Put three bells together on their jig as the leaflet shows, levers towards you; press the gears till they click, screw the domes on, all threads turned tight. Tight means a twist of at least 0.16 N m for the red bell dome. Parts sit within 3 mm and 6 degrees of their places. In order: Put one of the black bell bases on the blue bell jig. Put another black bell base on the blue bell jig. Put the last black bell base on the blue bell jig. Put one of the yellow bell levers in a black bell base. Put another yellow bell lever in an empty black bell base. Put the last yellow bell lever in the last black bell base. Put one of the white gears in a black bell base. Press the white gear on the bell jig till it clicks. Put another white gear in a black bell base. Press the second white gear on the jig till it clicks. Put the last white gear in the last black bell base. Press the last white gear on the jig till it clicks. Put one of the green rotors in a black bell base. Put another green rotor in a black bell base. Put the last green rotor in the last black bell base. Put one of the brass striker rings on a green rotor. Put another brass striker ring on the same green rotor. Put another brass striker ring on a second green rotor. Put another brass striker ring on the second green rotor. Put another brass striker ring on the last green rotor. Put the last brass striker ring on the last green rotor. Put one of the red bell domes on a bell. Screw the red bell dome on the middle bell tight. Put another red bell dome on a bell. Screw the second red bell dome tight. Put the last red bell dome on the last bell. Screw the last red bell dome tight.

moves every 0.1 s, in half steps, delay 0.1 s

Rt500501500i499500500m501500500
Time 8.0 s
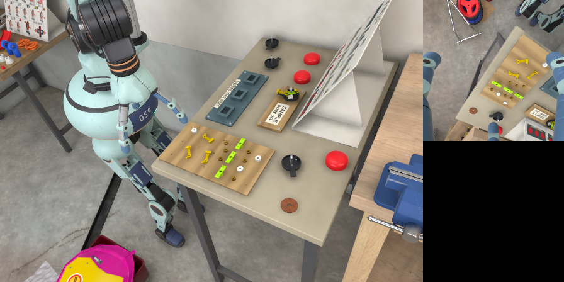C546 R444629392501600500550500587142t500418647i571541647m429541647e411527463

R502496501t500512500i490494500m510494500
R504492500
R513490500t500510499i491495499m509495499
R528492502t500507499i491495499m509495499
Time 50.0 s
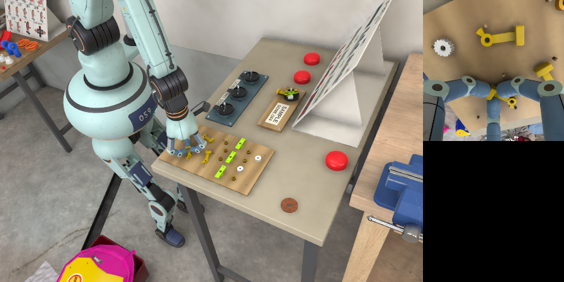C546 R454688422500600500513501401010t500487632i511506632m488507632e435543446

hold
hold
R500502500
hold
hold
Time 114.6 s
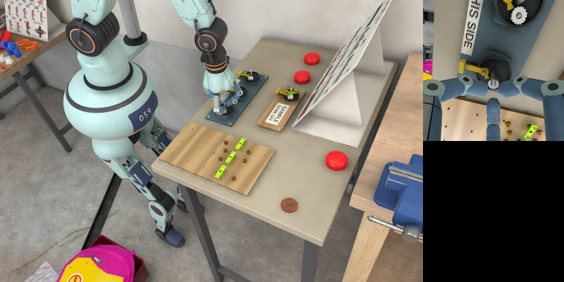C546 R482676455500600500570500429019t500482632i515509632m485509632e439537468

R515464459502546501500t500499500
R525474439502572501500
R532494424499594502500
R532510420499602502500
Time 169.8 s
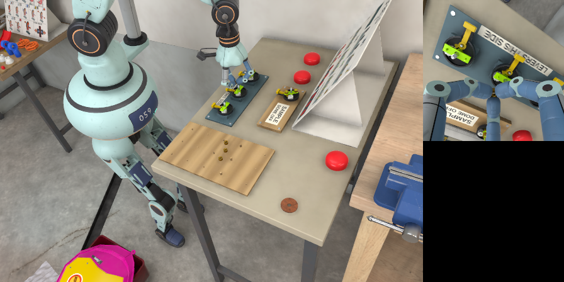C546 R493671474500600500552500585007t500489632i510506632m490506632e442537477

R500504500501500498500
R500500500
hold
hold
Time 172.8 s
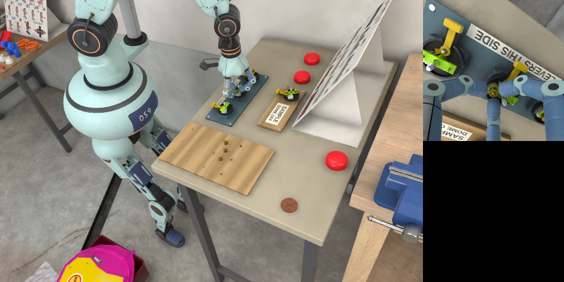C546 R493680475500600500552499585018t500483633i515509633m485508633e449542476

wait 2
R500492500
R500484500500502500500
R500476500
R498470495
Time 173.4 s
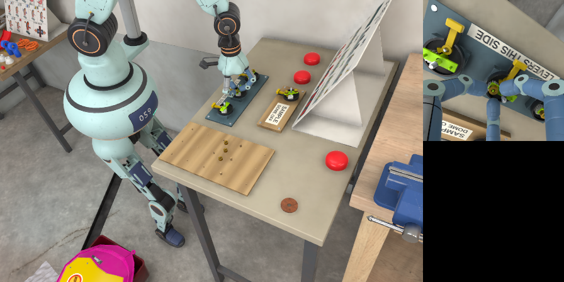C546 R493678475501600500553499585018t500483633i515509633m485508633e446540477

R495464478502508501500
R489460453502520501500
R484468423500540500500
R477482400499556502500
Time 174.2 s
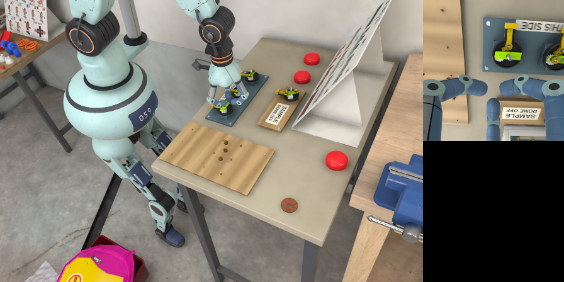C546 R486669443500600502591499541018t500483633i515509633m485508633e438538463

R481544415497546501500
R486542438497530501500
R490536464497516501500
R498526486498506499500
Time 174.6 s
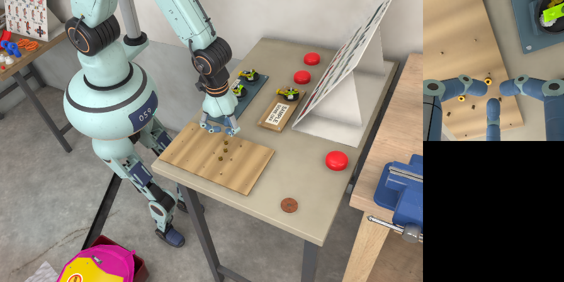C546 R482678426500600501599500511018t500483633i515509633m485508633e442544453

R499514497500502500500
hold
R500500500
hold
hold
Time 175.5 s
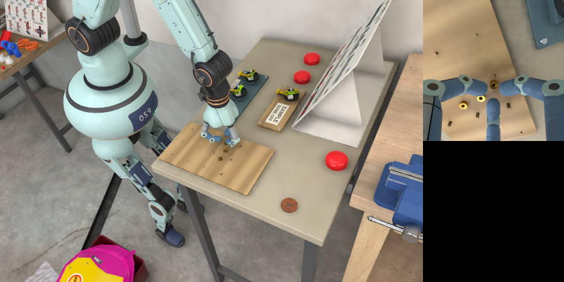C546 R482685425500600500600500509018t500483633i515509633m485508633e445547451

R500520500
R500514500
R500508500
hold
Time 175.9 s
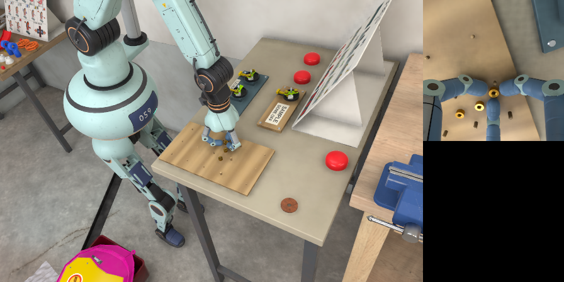C546 R482688425500600500600500509018t500483632i515508632m485508632e447549450

hold
Rt500505500i496498500m504498500
hold
Rt500505500i496498500m504498500
Rt500504500i496498500m504498500
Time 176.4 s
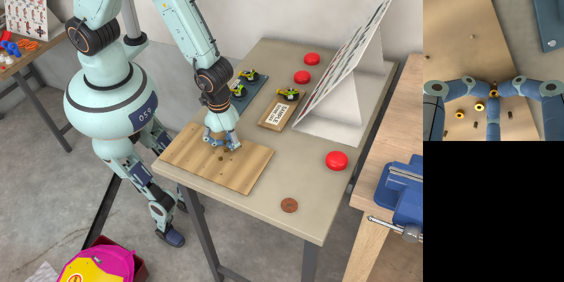C546 R482688425500600500600500509010t500488632i512507632m489506632e447549450

Rt500499500i500500501m502499500
Rt500503497i495497496m505497496
Rt500507494i489494491m511494491
R500500500t500511492i485491487m514492487
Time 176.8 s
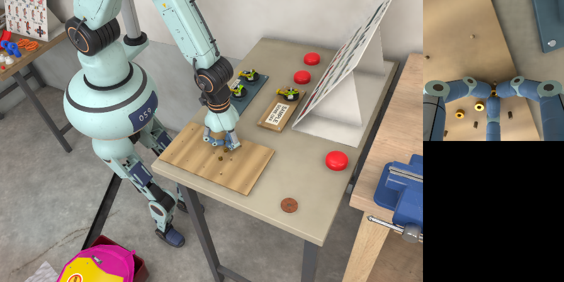C546 R482688425500600500600500509007t500489631i510506632m490505632e447549450

Ri486492489m514492489
Rt500510494
hold
hold
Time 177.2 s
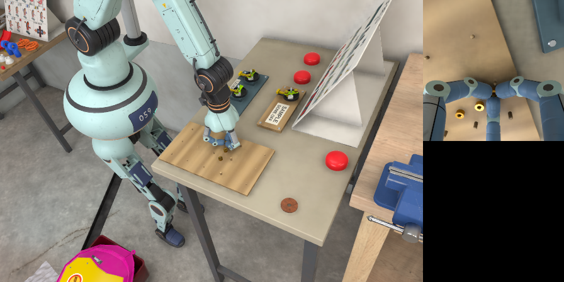C546 R482688425500600500600500509007t500489631i510506632m490506632e447549450

Ri486492488
R500496500
R500490500
R501480503
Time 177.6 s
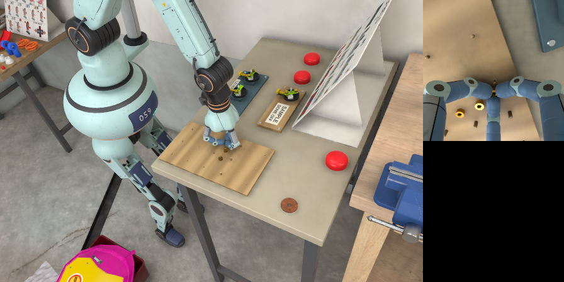C546 R482687425500600500600500509007t500489631i510506632m490506632e446549451

R501470507
R504458524
R512450550500502500500
R519448576500504500500
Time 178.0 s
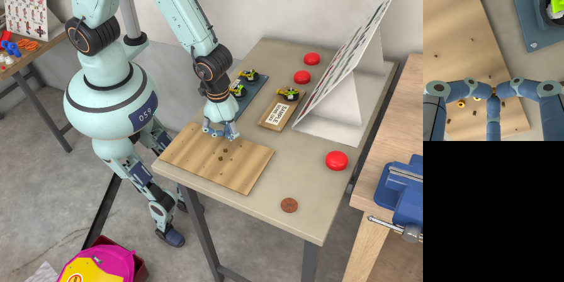C546 R484676432501600500600499508007t500489631i510506632m490506632e442543457

R525448596500506500500
R529454607502508501500
R529466611502508501500
R530480614503508499500
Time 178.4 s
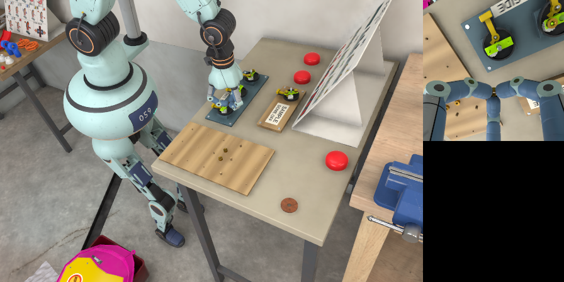C546 R489668453500600500600500503007t500489631i510506632m490506632e438536469

R530492617503506499500
R529504607502506501500
R524514589
R517520561503502499500
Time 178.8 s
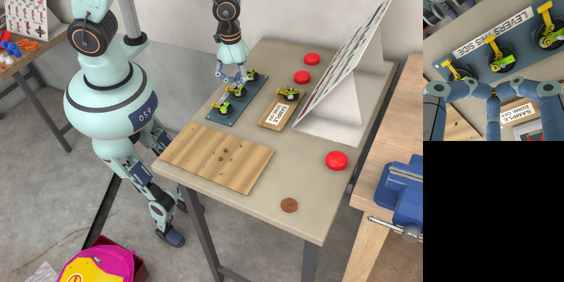C546 R495668476500600500600500499007t500489631i510506632m490506632e441536478

R510522534
R505518513
R501510503
hold
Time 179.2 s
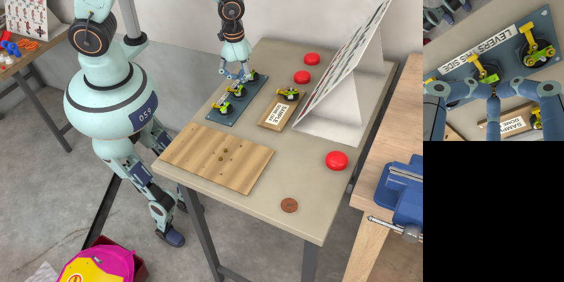C546 R497672481501600501600499498007t500489631i511506632m490506632e444538480

hold
hold
R500502500
R500506500
R500510500
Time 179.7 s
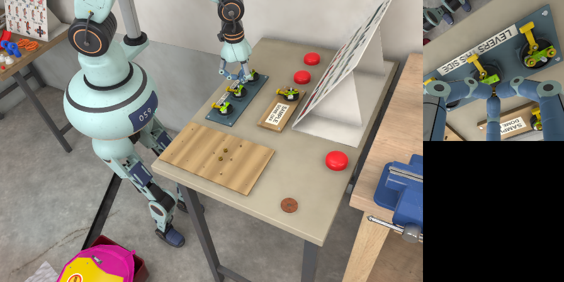C546 R496672481501600501600499498007t500489631i511506632m490506632e445539480

R502512501500502500500
R502512501
R502510501
R500510500
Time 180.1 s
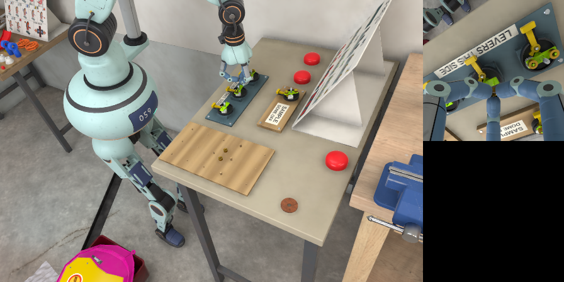C546 R497675481501600501600499497007t500489631i511506632m490506632e447540480

R500512500
R500512500
R500510500
R500510500
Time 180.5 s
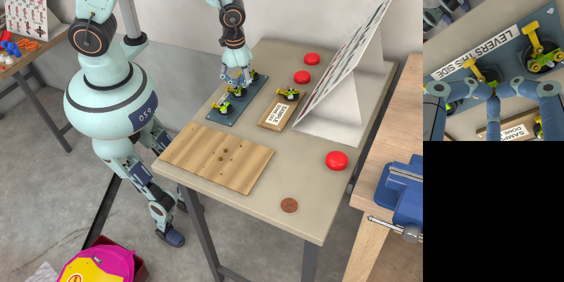C546 R497677481501600501600499498007t500489631i511506632m490506632e449541479

R500512500t500509494i485492488m514491487
R500510500
R500506500
hold
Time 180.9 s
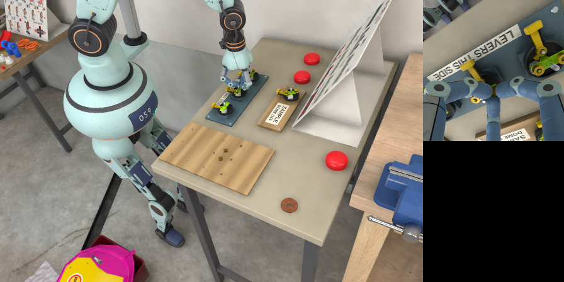C546 R497679481501600501600499498007t500489632i510506632m490505632e450542479

hold
hold
R500500500499500502500t500505497i492496494m508496494
Rt500500499i499500500m501500500
Rt500498500i502501500m498501500
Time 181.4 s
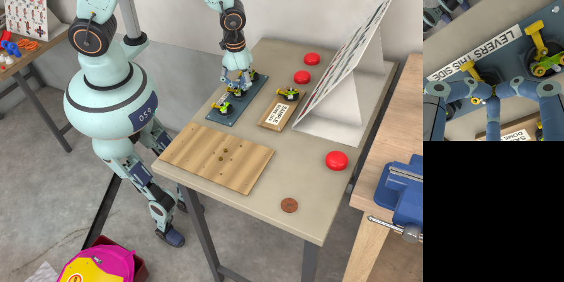C546 R497679481500600501600500498007t500489632i510506632m490506632e450543479

Rt500495500i504502500m496502500
hold
Rt500496500m496502500
Rt500498501i502501501
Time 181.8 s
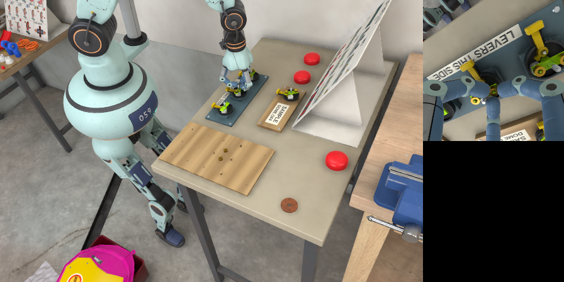C546 R497679481500600501600500498016t500484632i514508632m486508632e450543479

Rm499501501
Rt500499501m499501501
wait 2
R500492500
R500482500
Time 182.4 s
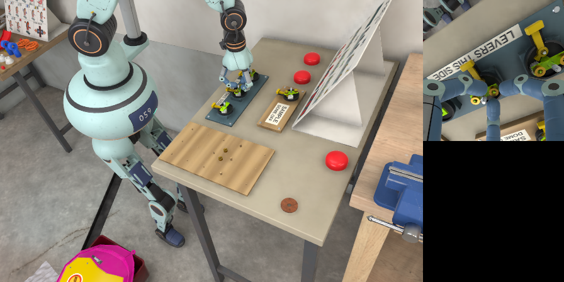C546 R497679481500600501600500498019t500483633i515508633m485509633e450542479

R498472499
R497468492500502500500
R490466466500506500500
R482468436500510500500
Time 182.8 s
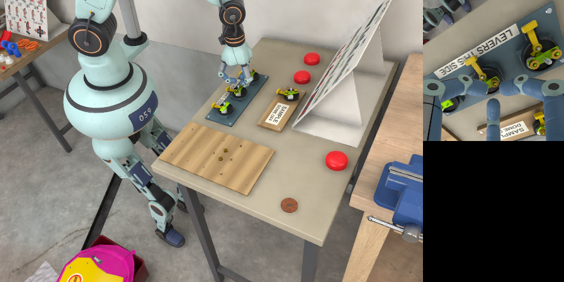C546 R496673479500600501600500496019t500483633i515508633m485509633e444538478

R476474406500518500500
R470484388500524500500
R467494380500526500500
R467500375497526501500
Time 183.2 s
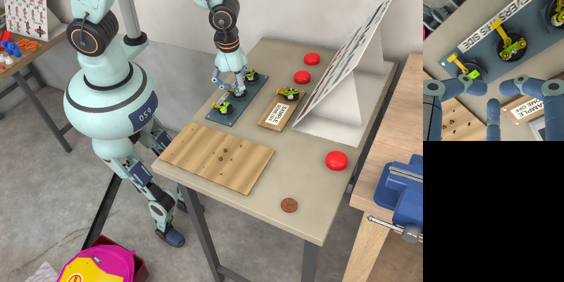C546 R490668454501600501598499479019t500483633i515508633m485509633e438536469

R469510379497526501500
R469520381497526501500
R469528379499526502500
R471530384500524500500
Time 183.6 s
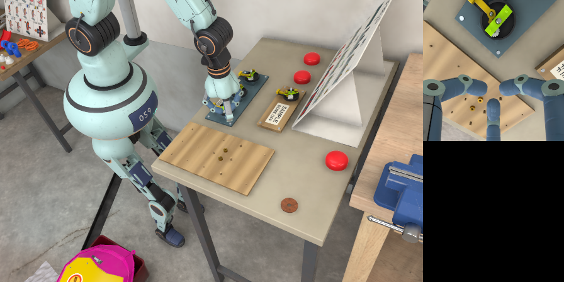C546 R483672427500600501592500461019t500483633i515508633m485509633e438540457

R473534403498520499500
R479534423497514501500
R489532455497506501500
R494526480
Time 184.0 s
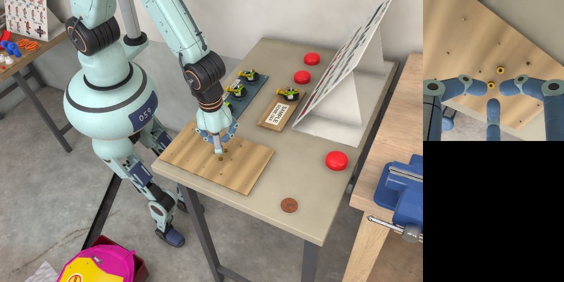C546 R478679411501600501587500451019t500483633i515508633m485509633e440546446

R499514493
R501504498
hold
R500500500500502500500
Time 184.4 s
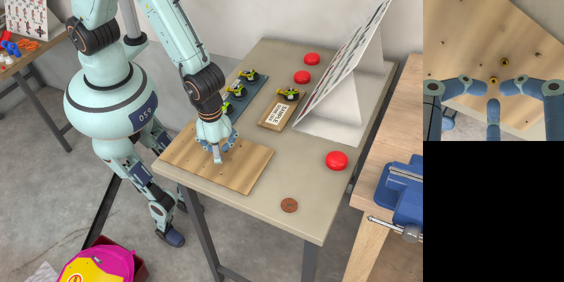C546 R478681409501600500587500451019t500483633i515508633m485509633e440547445

hold
R500502500
R499508502
R499514502
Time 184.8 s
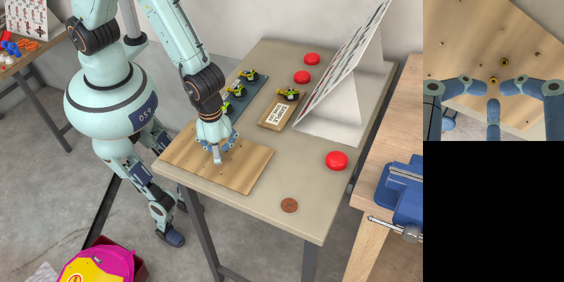C546 R478682410501600501587500450019t500483633i515508633m485509633e441548445

R502518501
R502520501
R500520500
R500518500
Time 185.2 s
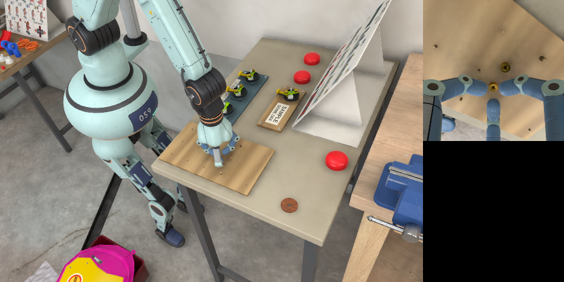C546 R478686410501600501587500450019t500483633i515508633m485509633e443550444

R500514500
R500510500
hold
hold
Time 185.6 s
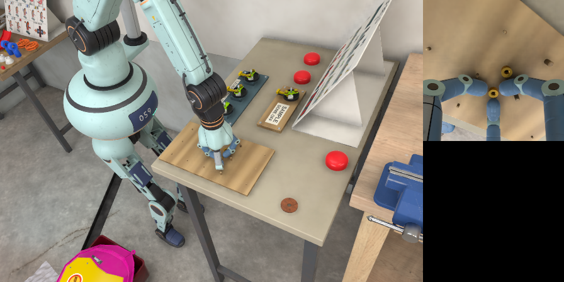C546 R478688410501600500587500450018t500483633i515508633m485509633e444551443

Rt500505500i495498500m504498500
hold
R500502500t500505500i495498500m504498500
Rt500504500i496497500m504497500
Rt500499500i500499500m504497500
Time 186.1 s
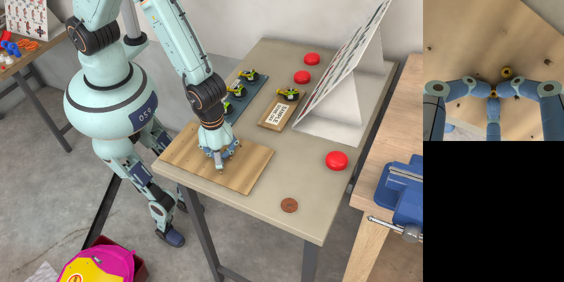C546 R478688410501600500587500450009t500488633i510506633m489507633e444551443

Rt500502498i497498497m503498497
Rt500506495i491495492m509495493
Rt500511492i485492488m513493489
R500500500t500511492i485492488m513493489
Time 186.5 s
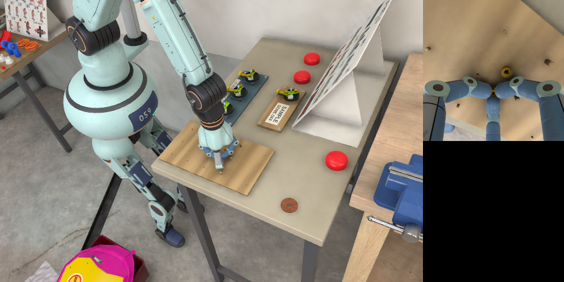C546 R478688410501600500587500450007t500488632i510506632m490505632e444552443

Rt500511493
hold
Rt500510493
hold
